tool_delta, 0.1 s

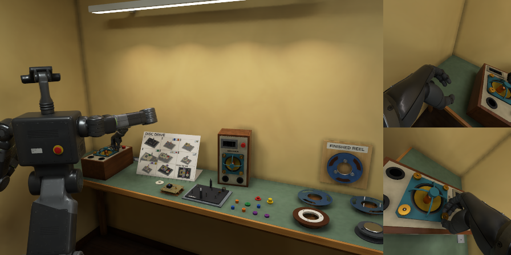R -544 683 1979, 0 100 0, -73 0 69, 13, tips 14 34 124, 24 61 125, 5 62 125, -10 41 58, -21 41 52. L -887 614 1845, 64 71 30, 42 0 -91, 29, tips 15 -25 124, 24 -68 125, 6 -69 126, -10 -40 66, -21 -39 60. Base. Camera 836, -1 26 96, 100 2 0

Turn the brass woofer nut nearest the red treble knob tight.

R500500499500500531487t502516494i498490497m500490496r499501499l500501498 L500500500500500500501t500501500m500500500r500500499l500500500 B500500500
